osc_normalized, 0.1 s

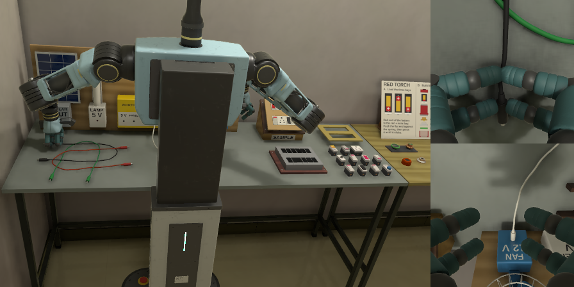R 352 -250 177, 17 -1 -99, 0 100 -1, 39, tips 19 -28 112, 19 28 112, -19 28 112, -19 -28 112. L 416 487 -9, 0 -5 -100, -100 1 0, 0, tips 19 5 108, 19 -7 109, -19 -11 107, -19 10 106. Base. Camera -1074 146 874, 85 -19 -49, -16 -98 10

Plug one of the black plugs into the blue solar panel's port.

[0.000, 0.000, 0.000, 0.000, 0.000, 0.000, 0.30, 0.000, 0.000, 0.000, 0.000, 0.000, 0.000, 0.000, 0.000, 0.000, 0.000, 0.000, 0.000, -0.011, -0.005, 0.042, 0.002, 0.001, -0.015, 1.00, 0.000, 0.000, 0.000, 0.000, 0.000, 0.000, 0.000, 0.000, 0.000, 0.000, 0.000, 0.000, 0.000, 0.000, 0.000]
